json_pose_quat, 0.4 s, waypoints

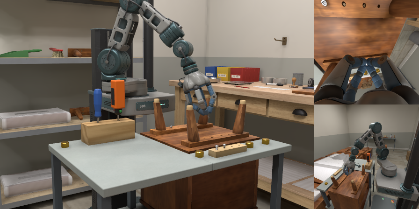R 477 95 102, 32 20 -93, 65 67 37, 5, tips 0 -12 156, 12 0 157, 0 12 157, -13 0 157. Base. Camera 1450 -780 321, -82 55 -15, 55 83 0
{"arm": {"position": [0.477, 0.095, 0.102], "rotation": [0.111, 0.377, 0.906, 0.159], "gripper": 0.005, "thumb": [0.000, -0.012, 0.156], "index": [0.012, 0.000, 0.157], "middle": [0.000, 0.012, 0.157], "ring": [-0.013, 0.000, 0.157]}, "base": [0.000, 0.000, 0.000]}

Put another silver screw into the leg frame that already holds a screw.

{"arm": {"position": [0.368, 0.134, 0.082], "rotation": [0.009, 0.383, 0.923, 0.023], "gripper": 0.000, "thumb": [0.000, -0.003, 0.152], "index": [-0.005, 0.000, 0.147], "middle": [0.000, -0.004, 0.147], "ring": [0.004, 0.000, 0.147]}}
